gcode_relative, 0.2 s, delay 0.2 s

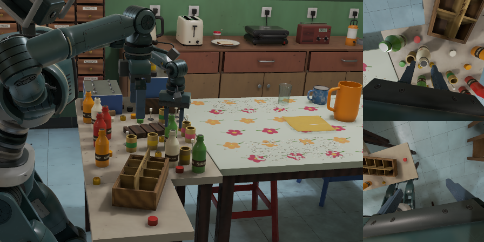R 306 -371 429, 0 0 -100, 0 -100 0, 110. L 507 164 169, -1 1 -100, -95 33 1, 41. Base. Camera 157 -1558 838, 20 91 -35, 98 -20 5

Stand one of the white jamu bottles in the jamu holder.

T2 G91 G1 X-0.3 Y0.0 Z-8.0
